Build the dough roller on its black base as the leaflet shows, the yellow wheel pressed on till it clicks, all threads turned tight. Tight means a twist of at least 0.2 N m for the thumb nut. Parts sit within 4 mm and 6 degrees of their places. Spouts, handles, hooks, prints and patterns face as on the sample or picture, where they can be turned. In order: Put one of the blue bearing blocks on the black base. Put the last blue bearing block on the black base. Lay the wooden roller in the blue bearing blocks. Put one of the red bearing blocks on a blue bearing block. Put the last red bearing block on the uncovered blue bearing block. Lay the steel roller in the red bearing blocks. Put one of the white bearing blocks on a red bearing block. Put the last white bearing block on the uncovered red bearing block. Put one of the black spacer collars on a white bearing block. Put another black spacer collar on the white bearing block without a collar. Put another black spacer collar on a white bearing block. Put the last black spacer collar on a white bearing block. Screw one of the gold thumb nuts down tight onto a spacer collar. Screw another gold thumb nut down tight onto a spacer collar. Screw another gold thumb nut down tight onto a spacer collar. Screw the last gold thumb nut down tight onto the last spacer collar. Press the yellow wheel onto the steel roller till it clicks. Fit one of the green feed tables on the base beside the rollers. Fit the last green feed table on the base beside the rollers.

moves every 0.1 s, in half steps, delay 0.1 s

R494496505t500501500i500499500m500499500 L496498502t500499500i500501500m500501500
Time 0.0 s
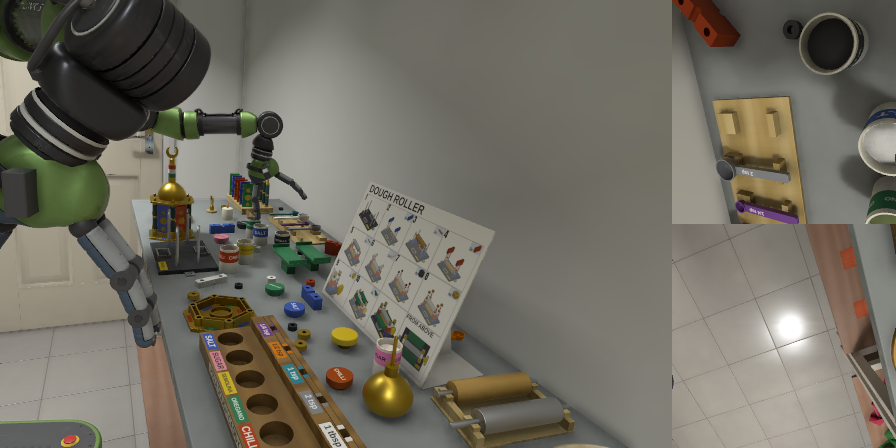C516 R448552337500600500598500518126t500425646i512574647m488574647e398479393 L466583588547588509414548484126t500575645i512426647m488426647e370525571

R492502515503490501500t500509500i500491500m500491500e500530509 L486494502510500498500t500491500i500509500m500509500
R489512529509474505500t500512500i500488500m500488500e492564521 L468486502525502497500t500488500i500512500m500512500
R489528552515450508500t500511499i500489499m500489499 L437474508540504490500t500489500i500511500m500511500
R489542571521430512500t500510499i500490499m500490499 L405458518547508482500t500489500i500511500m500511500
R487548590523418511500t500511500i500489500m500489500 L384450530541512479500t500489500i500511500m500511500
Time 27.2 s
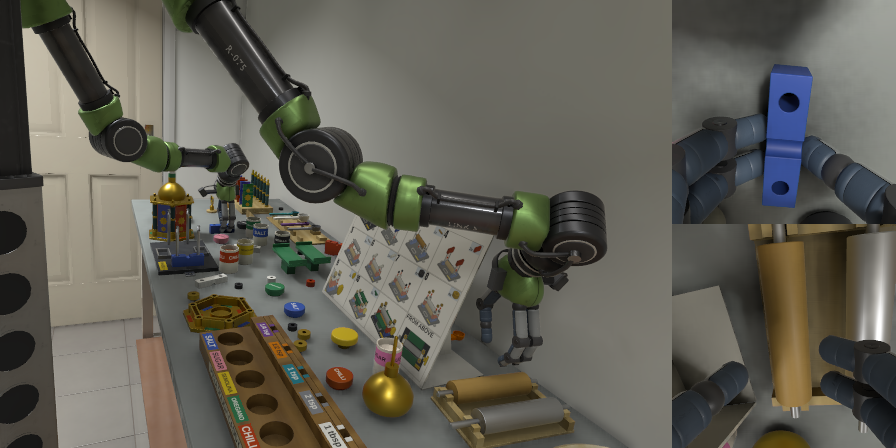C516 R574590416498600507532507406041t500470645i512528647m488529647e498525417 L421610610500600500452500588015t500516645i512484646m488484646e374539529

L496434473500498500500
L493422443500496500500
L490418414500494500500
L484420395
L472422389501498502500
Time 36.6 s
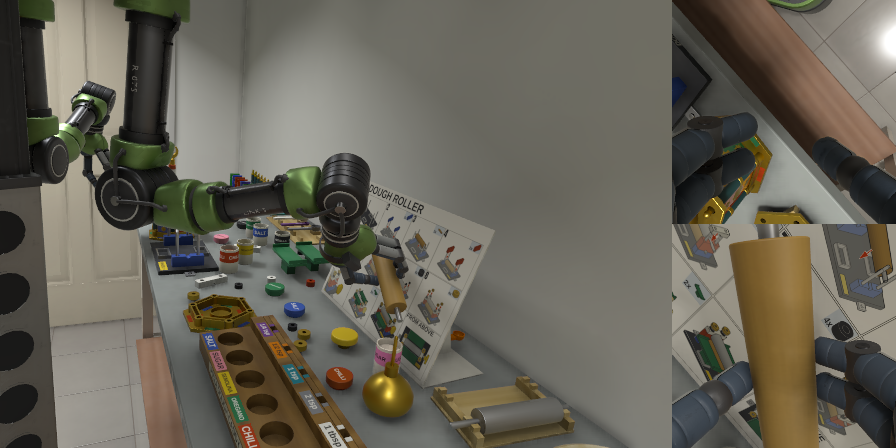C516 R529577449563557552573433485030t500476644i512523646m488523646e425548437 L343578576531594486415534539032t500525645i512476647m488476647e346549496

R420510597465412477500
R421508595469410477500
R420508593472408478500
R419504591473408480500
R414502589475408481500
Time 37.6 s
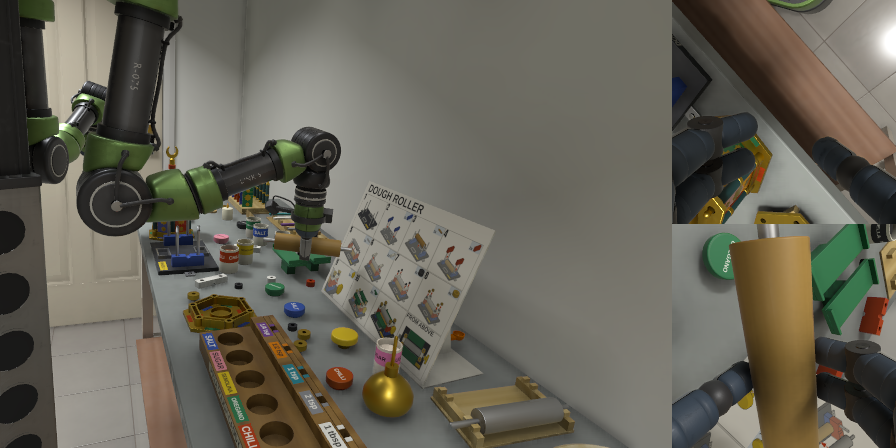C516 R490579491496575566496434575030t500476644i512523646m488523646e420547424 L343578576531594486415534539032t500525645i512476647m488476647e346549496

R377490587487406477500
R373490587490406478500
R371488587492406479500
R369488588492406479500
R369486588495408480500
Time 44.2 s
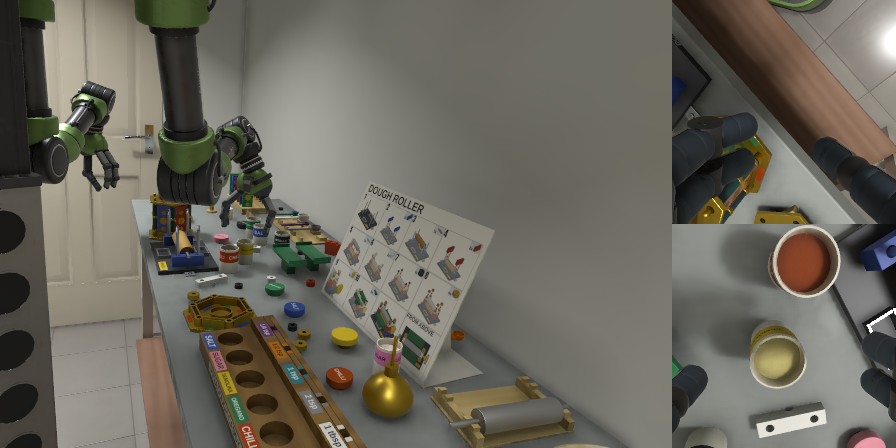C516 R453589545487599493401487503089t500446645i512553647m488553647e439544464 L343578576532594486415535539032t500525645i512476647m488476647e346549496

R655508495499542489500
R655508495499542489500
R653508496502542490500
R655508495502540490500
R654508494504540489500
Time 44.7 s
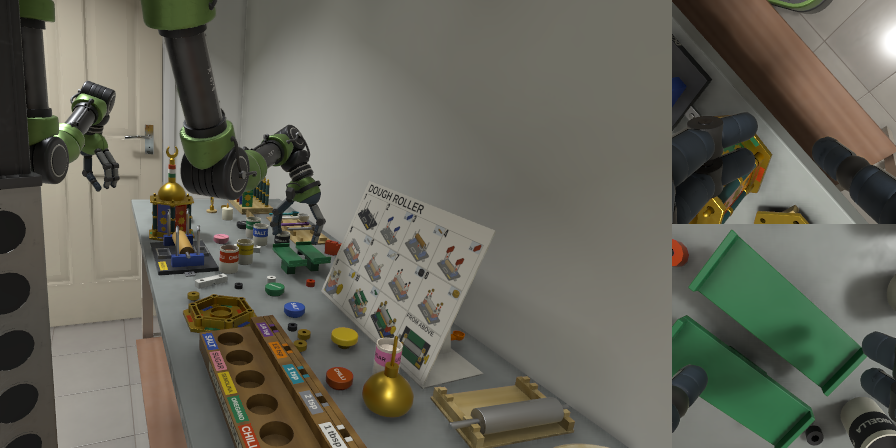C516 R486591544491599495406493534089t500446645i512553647m488553647e449541470 L343578576532594486415535539032t500525645i512476647m488476647e346549496

R651510493503540488500
R649516492505540487500
R627524493506536488500
R590534493505528491500
R550534494
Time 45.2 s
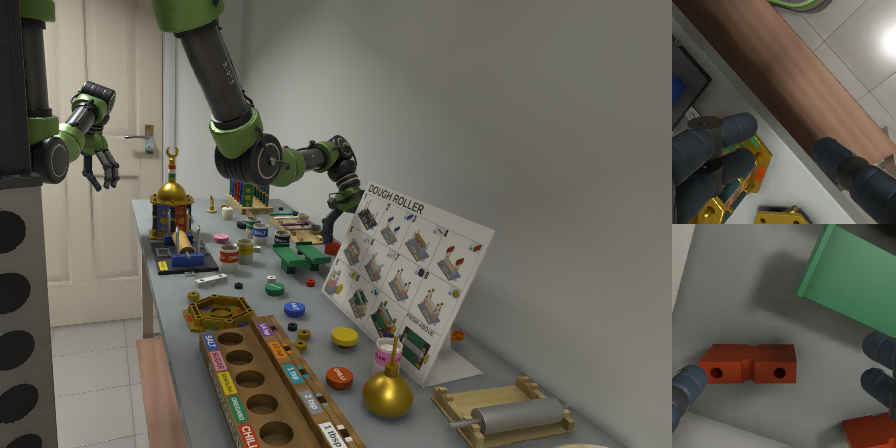C516 R518595543497600499419499559089t500446645i512553647m488553647e462534478 L343578576532594486415535539032t500525645i512476647m488476647e346549495

R522522496501508497500
R505508497
R499500498
hold
hold
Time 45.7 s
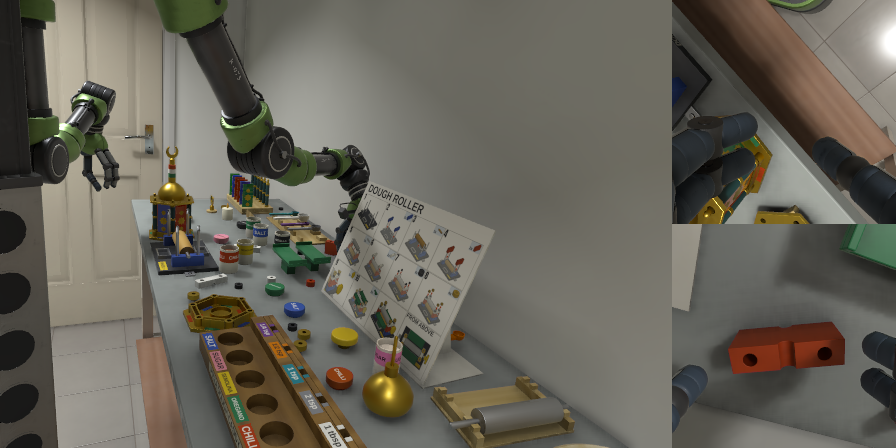C516 R524599542499600500424500565089t500446645i512553647m488553647e466531481 L343578576532594486415535539032t500525645i512476647m488476647e346549495

R499508498501500497500
R500516500
R497522499
R497524499
R499526498
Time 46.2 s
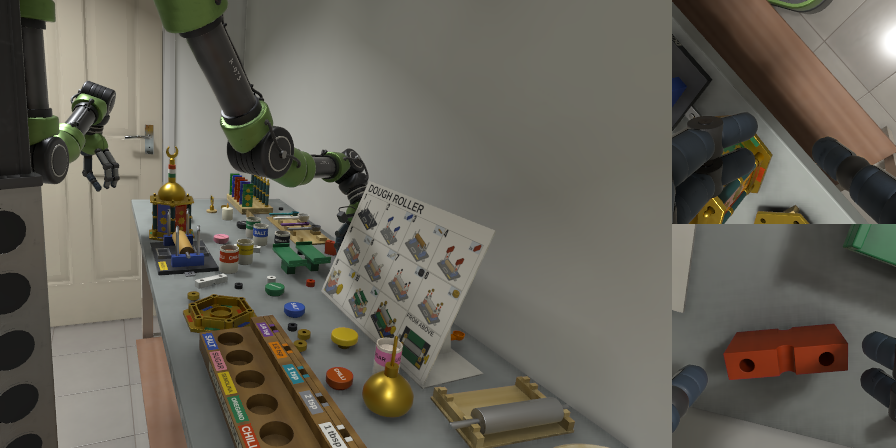C516 R524602543501600500424500565089t500446645i512553647m488553647e466531481 L343578576532594486415534539032t500525645i512476647m488476647e346549495

R499524498
R499520498t500504500i500497500m500497500
R499514498t500502500i500498500m500498500
Rt500505500i500496500m500496500
Rt500499500i500499500m500499500
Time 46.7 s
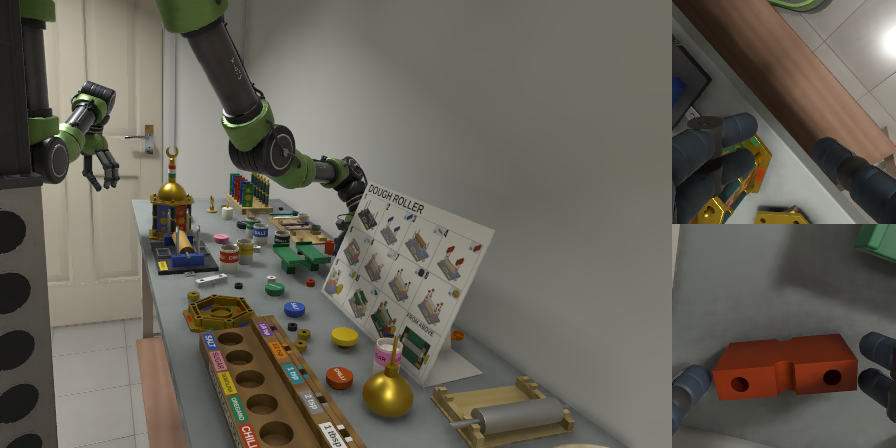C516 R524607543501600500424500565085t500448645i512551647m488551647e467530482 L343578576532594486415534539032t500525645i512476647m488476647e346549495

Rt500499500
Rt500504500i500496500m500496500
Ri500495500
R501500497t500505500i500495500m500495500
Rt500505500i500495500m500495500
Rt500505500i500495500m500495500
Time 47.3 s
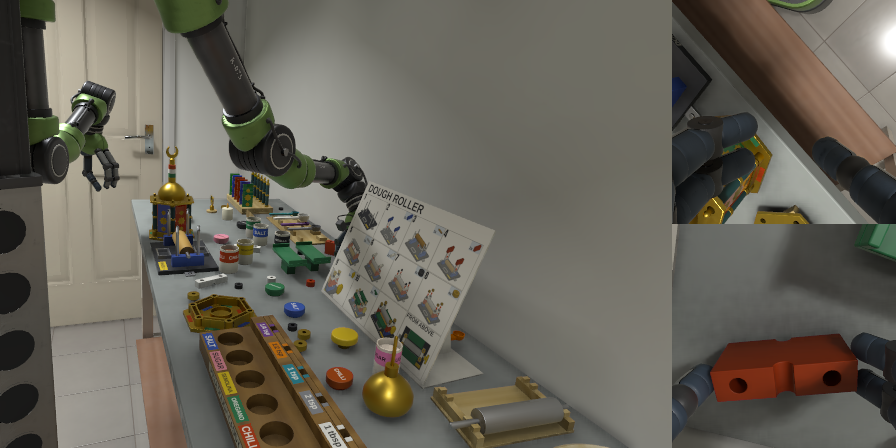C516 R524607543501600500424500565075t500453645i512546647m488546647e467530482 L343578576532594486415534539032t500525645i512476647m488476647e346549495

Rt500501500i500499500m500499500
Rt500506500i500496500m500496500
Rt500512499i500492499m500492499
Rt500515498i500489499m500490499
Rm500490499
Rt500514498i500487499m500488499
Rt500514499
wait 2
R496474497
R491450500500498500500
R469424508501492502500
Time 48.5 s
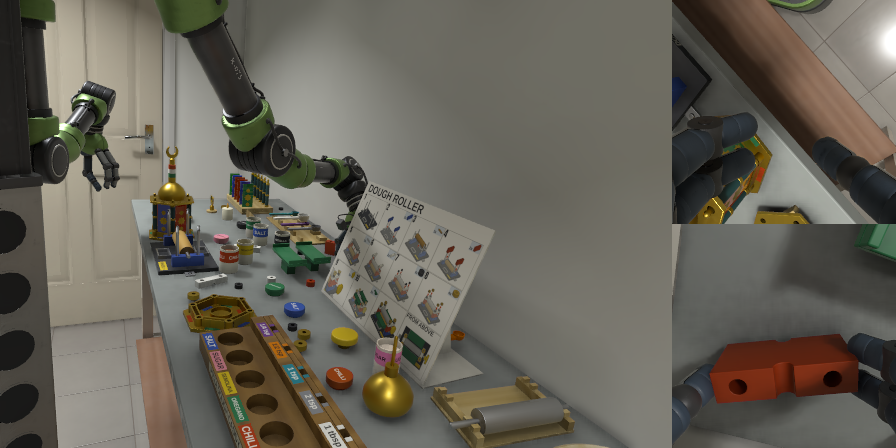C516 R524605543501600500424500565071t500456645i512544646m488544646e467530482 L343578576532594486415534539032t500525645i512476647m488476647e346549495

R440414517504484503500
R406416527504476505500
R383426529502472504500
R365442528499468503500
R356458524496466502500
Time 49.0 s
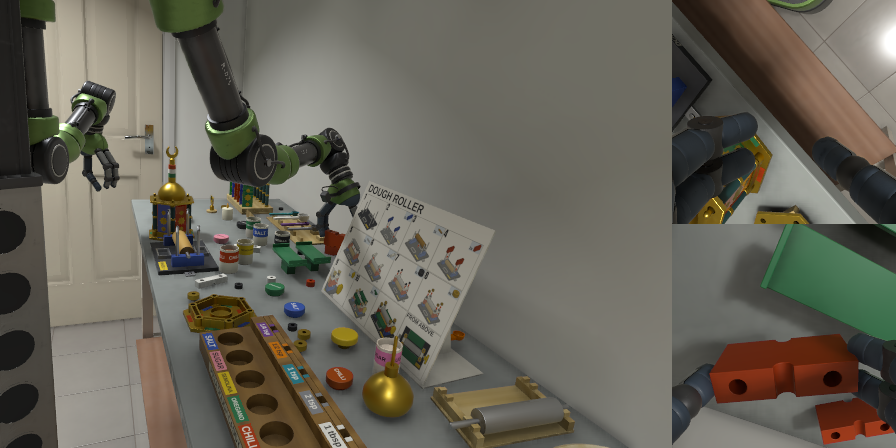C516 R508589548499600502416498554071t500456645i512544646m488544646e459535478 L343578575532594486415534539032t500525645i512476647m488476647e346549495

R353470521496464502500
R352474519496462502500
R351476517498462501500
R350476515497462499500
R349478514497462499500
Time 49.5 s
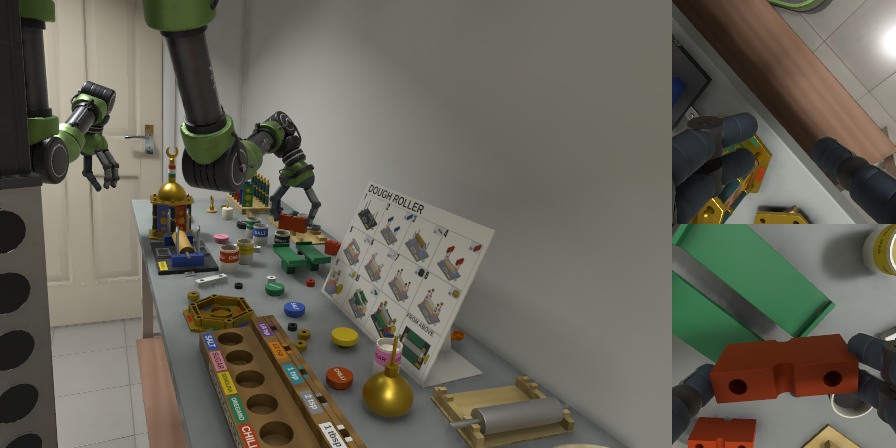C516 R477583553499600499404499529071t500456645i512544646m488544646e446539475 L343578576532594486415534539032t500525645i512476647m488476647e346549495

R348478516498460501500
R349478514499460503500
R349476514501460502500
R351476513501460502500
R351476513501460502500
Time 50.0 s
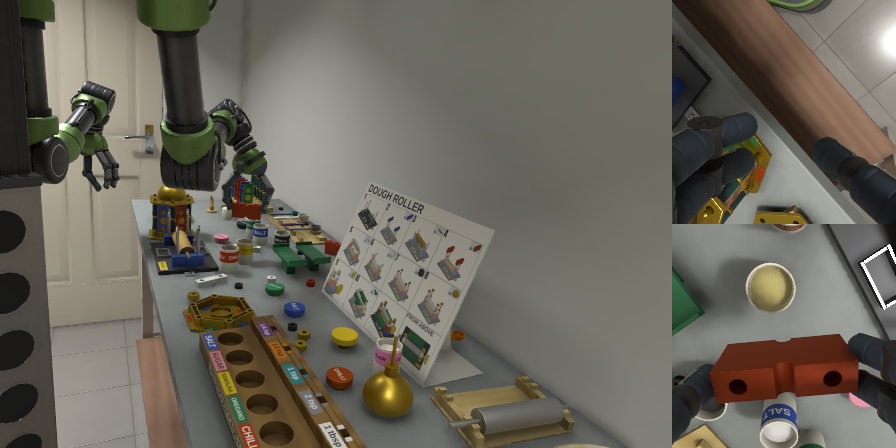C516 R444578557500600498400500500071t500456645i512544646m488544646e435540474 L342578576532594486415535539032t500525645i512476647m488476647e346549496

R351478513501458502500
R349480514503458501500
R351484513503458501500
R359494511503458501500
R389508508503464501500
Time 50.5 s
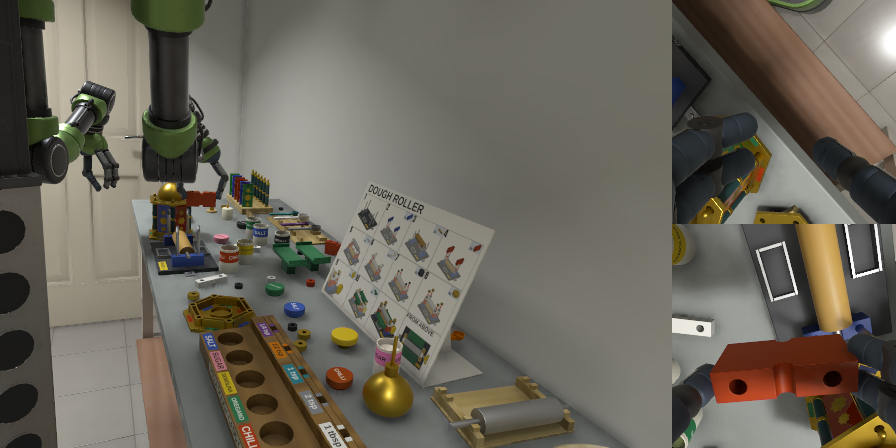C516 R413574561500600499405500470071t500456645i512544646m488544646e424538476 L342578576532594486415535539032t500525645i512476647m488476647e346549496

R424522503502474499500
R461520501502484499500
hold
hold
R501500497501500502500
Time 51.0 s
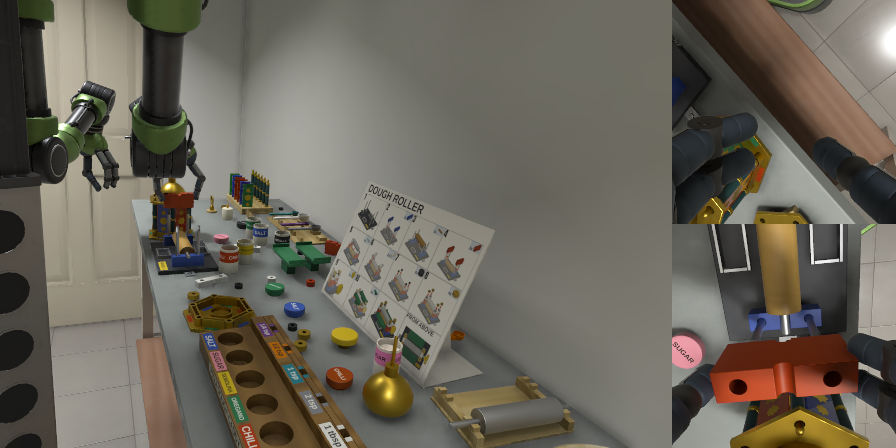C516 R400577563501600500410501456071t500456645i512544646m488544646e418536477 L343578576532594486415535539032t500525645i512476647m488476647e346549495

hold
hold
R501498497503502501500
R501500497504502503500
R501508497
R501516497
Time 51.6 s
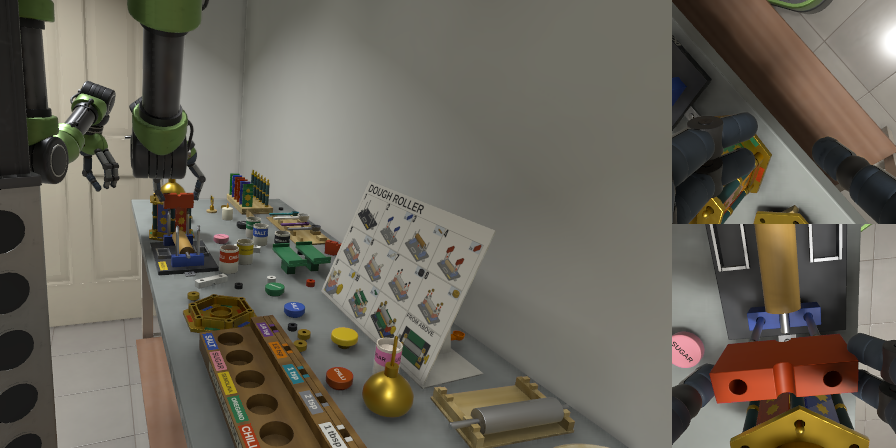C516 R400578563500600501410500456071t500456645i512544646m488544646e418537476 L342578576532594486415535539032t500525645i512476647m488476647e346549495

R501534497
R501548497
R501558497
R500562496
R501562497
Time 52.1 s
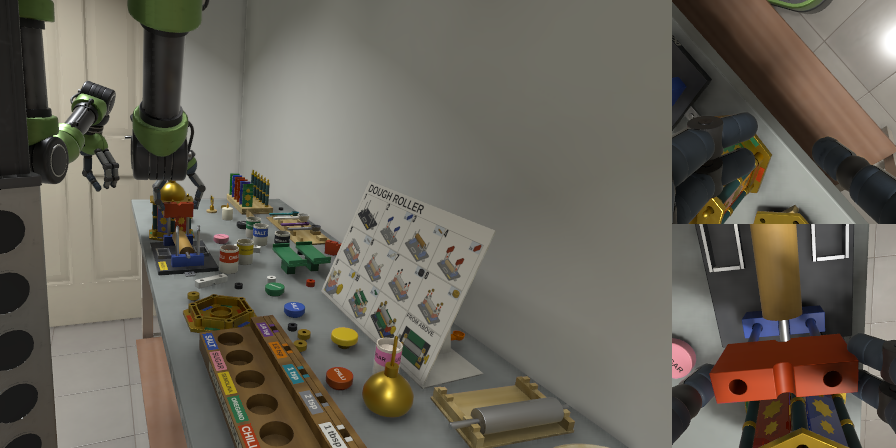C516 R400585563499600501410500457071t500456645i512544646m488544646e419537476 L342578576532594486415535539032t500525645i512476647m488476647e346549495

R501560497
R501546497
R501528497
hold
hold
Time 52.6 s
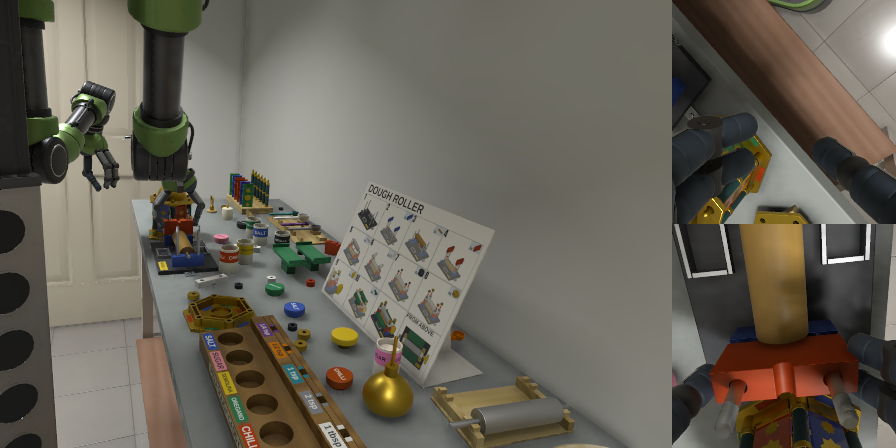C516 R400597563499600501410500457071t500456645i512544646m488544646e419538475 L343578576532594486415535539032t500525645i512476647m488476647e346549495

hold
Rt500511500i500491500m500491500
Rt500504500i500497500m500497500
Rt500499500i500501500m500501500
Rt500498500i500502500m500502500
Rt500497500i500503500m500503500
Rt500496500i500504500m500504500
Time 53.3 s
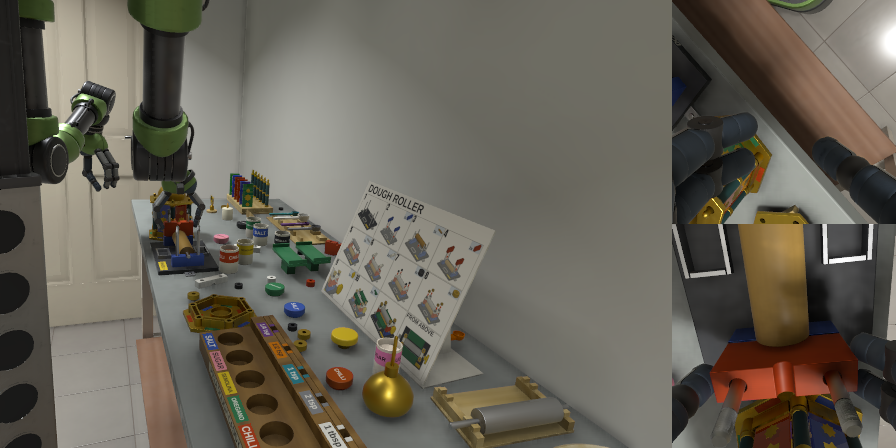C516 R400597563499600501410500457075t500454645i512546646m488546647e419538475 L343578576532594486415535539032t500525645i512476647m488476647e346549495

Rt500496500
Ri500501500
Rt500499500
hold
R501492497 L503498501500502500500
R500470496 L520494519500508500500
R500444496t500505500i500496500m500496500 L540488543502518499500
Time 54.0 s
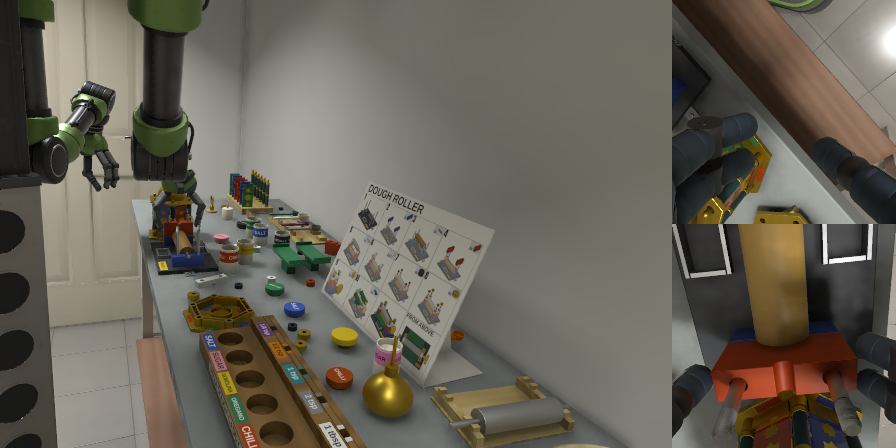C516 R400597563499600501410500457082t500450645i512549646m488549647e419538475 L343578576532594486415535539032t500525645i512476647m488476647e346549496

R502422495501504502500t500513500i500488500m500488500 L567480572504530498500
R509410491503510505500t500513500i500488500m500488500 L587476596504540498500
R535424475511532515500t500512500i500488500m500488500 L600472610504544498500
R562446453520554524500t500502500i500498500m500498500 L608472613504546498500
R589470431525572530500t500507499i500495499m500495499 L616474609504546498500
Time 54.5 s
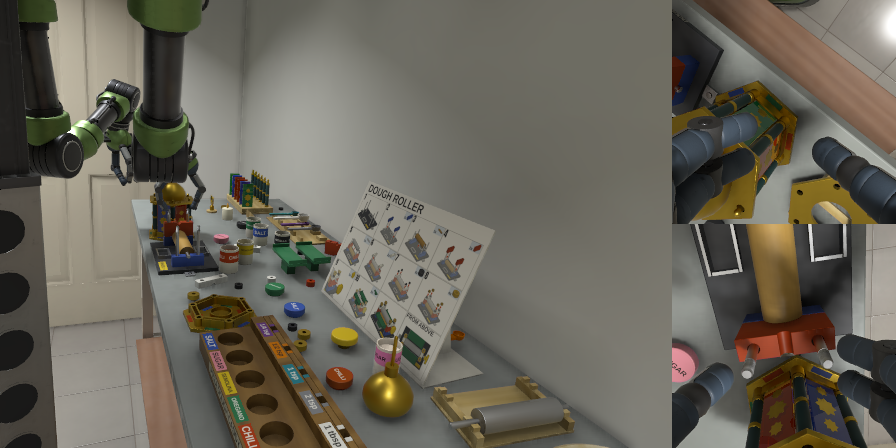C516 R401582562496600504407498463057t500463645i512537647m488537647e420539474 L356575591529594480426535557032t500525645i512476647m488476647e347548512

R609484417528580531500t500501500i500499500m500499500 L624478599504546500500
R618494409528584531500t500506500i500495500m500495500 L636488577508548503500
R622500407526584532500t500500501i500497501m500497501 L645502553512548506500
R619502406526584532500t500504500i500497500m500497500 L652518526517546508500
R619502406524584533500t500499500i500499500m500499500 L656530506522546509500
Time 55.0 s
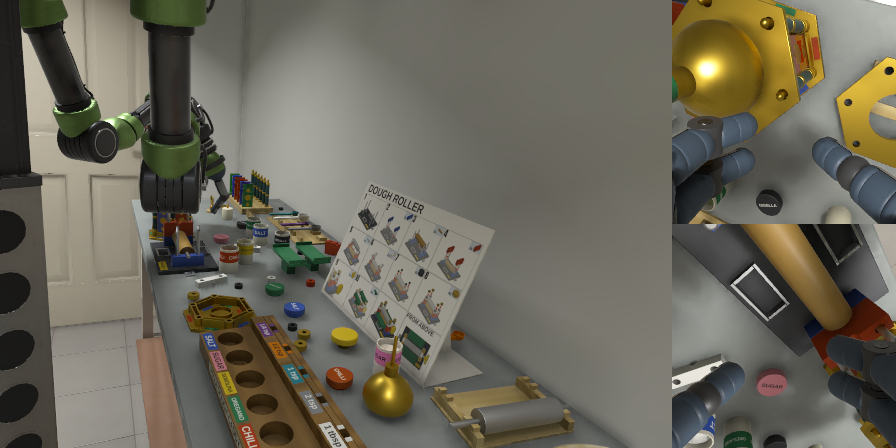C516 R423579546484594530404478516047t500469645i512532646m488532647e433548451 L383572611519595475449531580032t500525645i512476647m488476647e357541532

R618500407522584532500 L655538491524546509500
R616498408520584533500 L656540484524546509500
R612498410520584533500 L652544479524546509500
R610500410518586534500 L645544480523544507500
R608500411518586534500 L622536482520536504500
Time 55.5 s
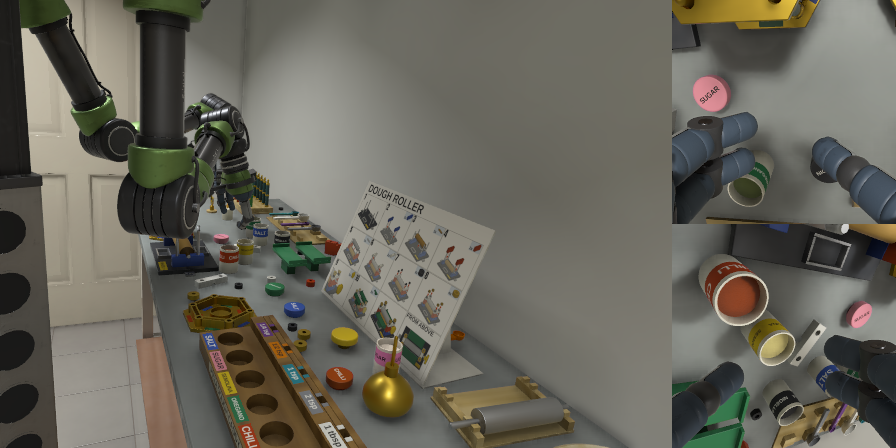C516 R448579527489583555437451561047t500468645i512531647m488531647e436549425 L416579610505599486478515596032t500525645i512476647m488476647e369539531

R605498413518584534500 L592526485515528504500
R601498415519584531500 L552516489510516502500
R595498420519580531500 L523508493
R577498433516568525500 L505502497
R558496449513550518500
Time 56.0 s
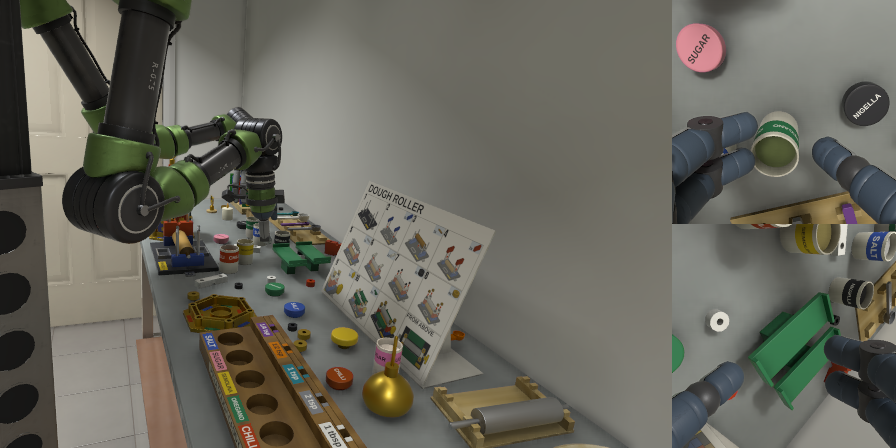C516 R471579509508573567496433574047t500468645i512531647m488531647e425546411 L434585607500600495497505600032t500525645i512476647m488476647e376538529

R535498470507530510500
hold
hold
hold
hold
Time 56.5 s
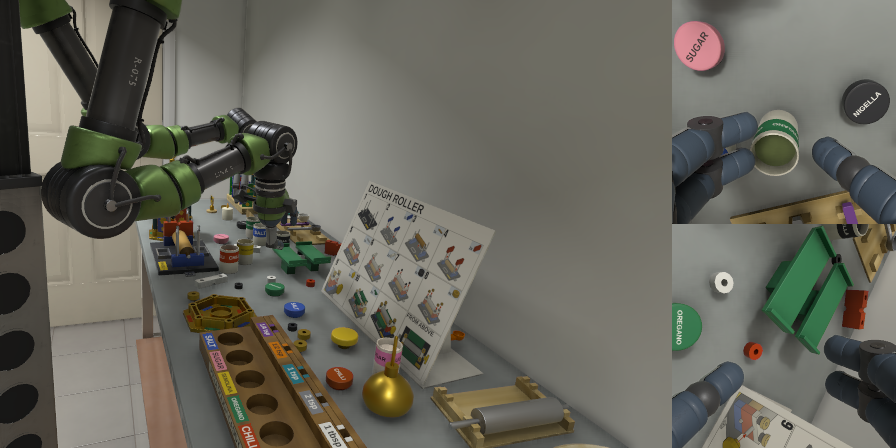C516 R479578503517570569518429568047t500468645i512531647m488531647e418545411 L434585608500600495497505600032t500525645i512476647m488476647e376538529

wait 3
R497498499 L499498498
hold
hold
R497500499
hold
L499498498
hold
B502499495
B508496482
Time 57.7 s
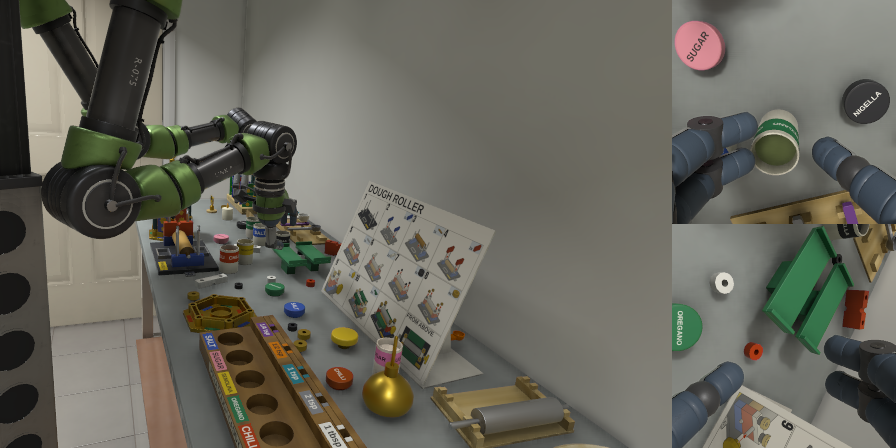C516 R478578503517571569518429568047t500468645i512531647m488531647e419545411 L434585607500600495497505600032t500525645i512476647m488476647e376538529

B516493465
B522490450
B525487442
B525487442
B522489449
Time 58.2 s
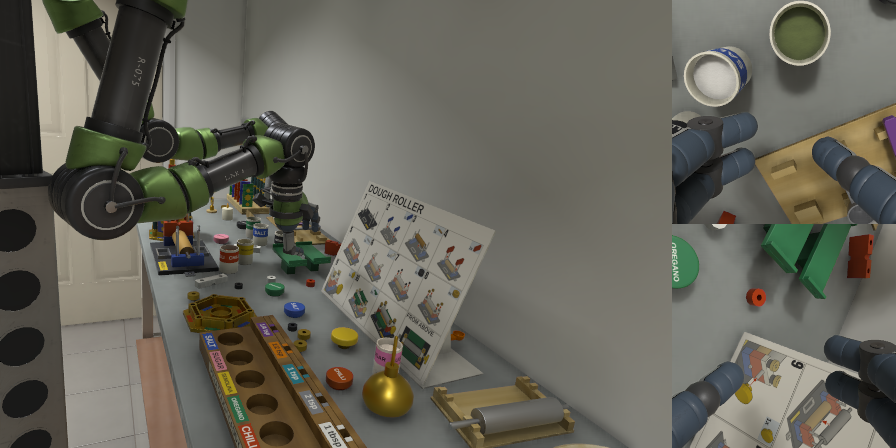C516 R493578493527571565528429565047t500468645i512531647m488531647e422545410 L465585603500600495511505599032t500525645i512476647m488476647e397538533

L495494494 B516492462
B508496479
hold
hold
hold
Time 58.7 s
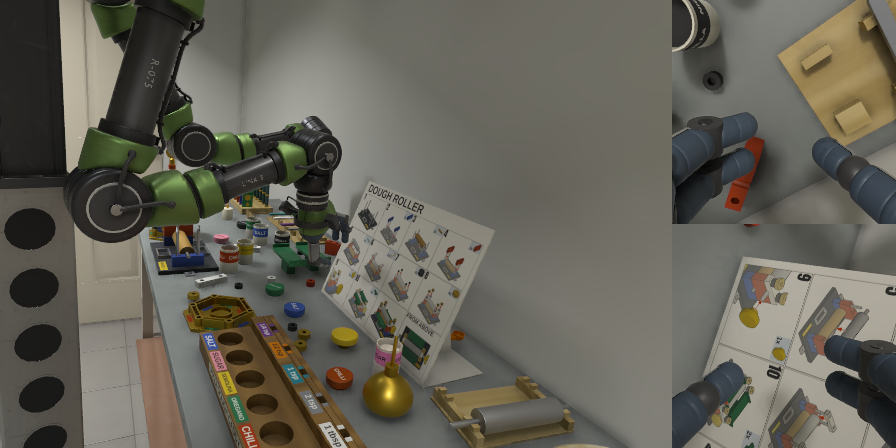C516 R506578482534571562536429561047t500468645i512531647m488531647e423544409 L491585595499600496523504597032t500525645i512476647m488476647e414538534

hold
hold
hold
hold
hold
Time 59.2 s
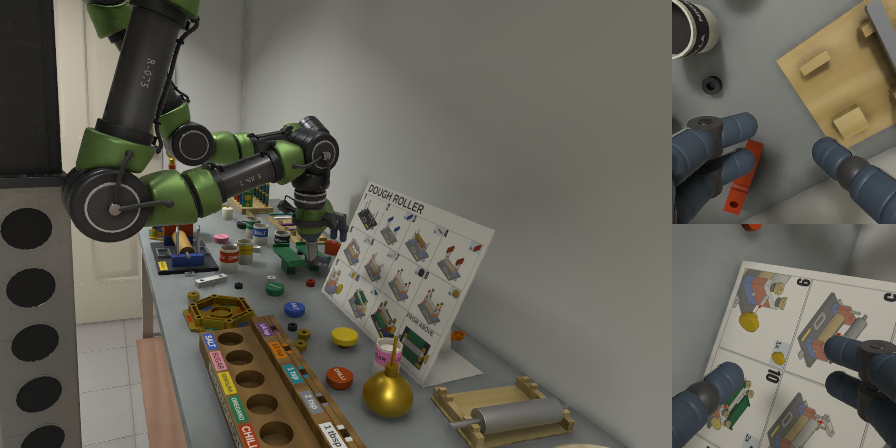C516 R506578483535571562535429561047t500468645i512531647m488531647e424545409 L490585595499600495523505597032t500525645i512476647m488476647e414538535

hold
hold
hold
hold
L516506486500504500500
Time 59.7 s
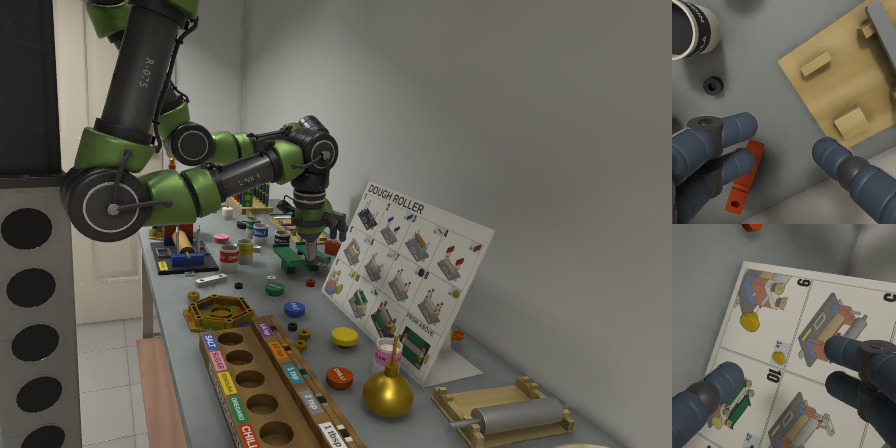C516 R505578483535571562535429561047t500468645i512531647m488531647e424545409 L490585595499600495523505597032t500525645i512476647m488476647e414538535

L534514473502510499500
L558526455504518498500
L575536443504524498500
L583546437505528497500
L580552440505530497500
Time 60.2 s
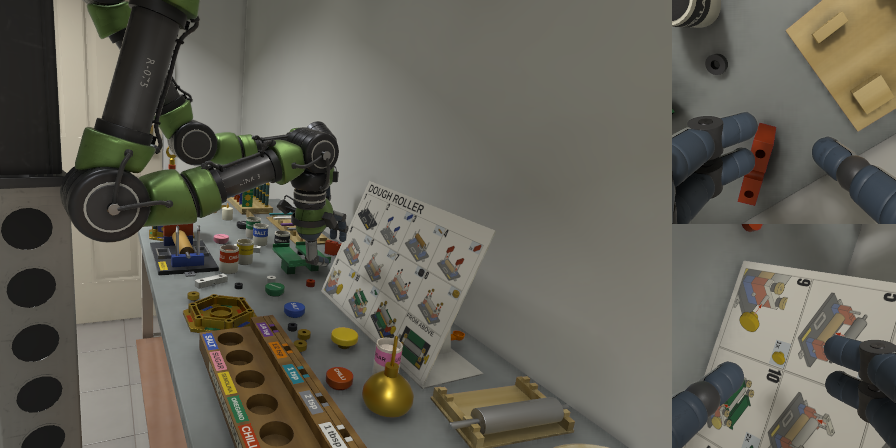C516 R505578483535571562535429561047t500468645i512531647m488531647e424545409 L498589589499600497531503595032t500525645i512476647m488476647e417537533

L558552455504524498500
L534546473504516498500
L514528487
L502514495
hold
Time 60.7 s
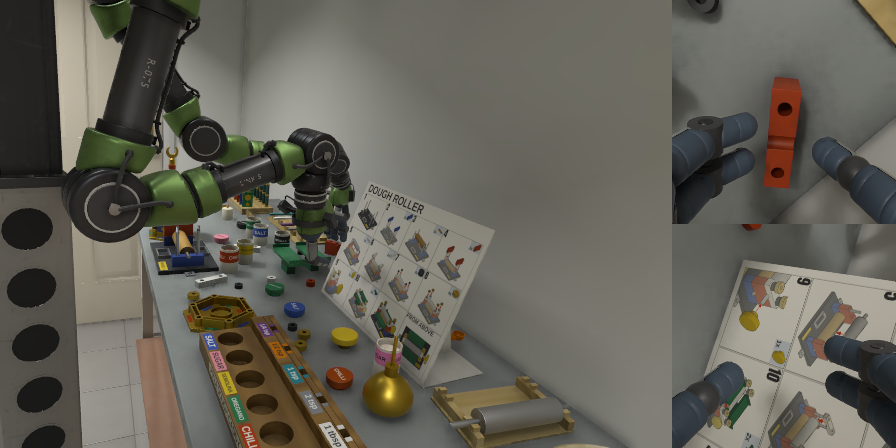C516 R505578483535571562535429561047t500468645i512531647m488531647e424545409 L510599581499600500545500589032t500525645i512476647m488476647e423534531

hold
hold
L499508498
L501516497500502500500
L501522497
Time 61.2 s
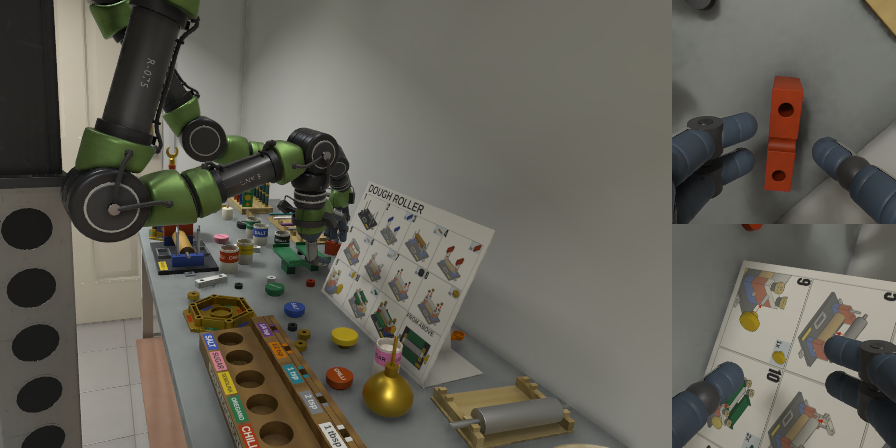C516 R505578483535571562535429561047t500468645i512531647m488531647e424545409 L510600580500600500546500589032t500525645i512476647m488476647e423534531

L501522497
L499522498
L499522498i500501500m500501500
L499518498t500497499i500503499m500503499
L497514499t500498500i500502500m500502500
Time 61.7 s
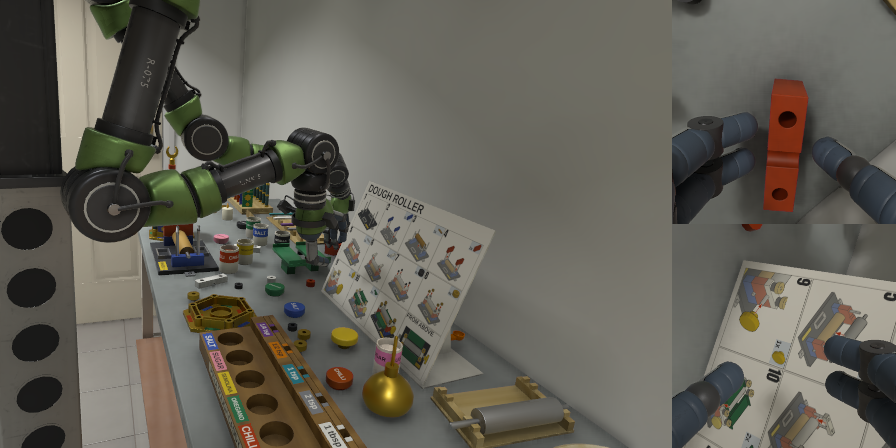C516 R505578483535571562535429561047t500468645i512531647m488531647e424545409 L511606580500600500546500589031t500525645i512477647m488476647e424533531

Lt500497499i500503499m500502499
L498502501t500500501i500500501m500500501
Li500499500
Lt500498500i500503500m500503500
Lt500495500i500505500m500506500
Lt500495500i500505500
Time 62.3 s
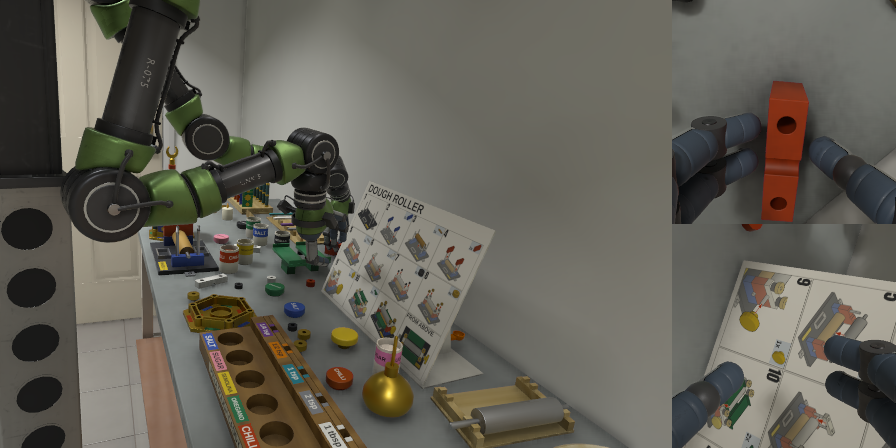C516 R505578483535571562535429561047t500468645i512531647m488531647e424545409 L511607580500600500546500589027t500523645i512479647m488478647e425533531

Lt500496500i500505500m500505500
Lt500495500i500505500m500506500
Lt500498500i500505500m500506500
Lt500498499i500502499m500502499
L497500499t500494498i500504498m500504498
Lt500490496i500505497m500505497
hold
